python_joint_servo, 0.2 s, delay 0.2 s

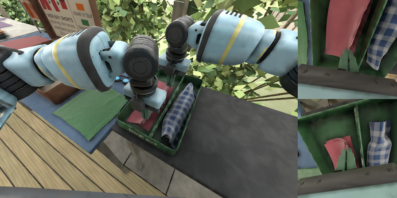R joints 132 16 -96 75 98 -88 84, 599 -71 899, 4 1 -100, -44 -90 -3, 2. L joints 126 19 -84 109 95 -94 63, 427 24 899, -1 -2 -100, -46 -89 2, 2. Torso joints 322. Base. Head 3 49. Camera 219 4 1220, 66 3 -75, 5 -100 0
right.servo_j([2.308, 0.284, -1.677, 1.301, 1.713, -1.529, 1.466])
right.gripper.move(0.002)
left.servo_j([2.192, 0.337, -1.468, 1.908, 1.666, -1.648, 1.104])
left.gripper.move(0.002)
torso.move(0.322)
base.move(0.000, 0.000, 0.000)
head.move(0.049, 0.850)

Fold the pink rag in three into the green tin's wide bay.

right.servo_j([2.270, 0.294, -1.690, 1.308, 1.699, -1.521, 1.461])
right.gripper.move(0.000)
left.servo_j([2.176, 0.307, -1.522, 1.909, 1.622, -1.615, 1.137])
head.move(0.048, 0.849)
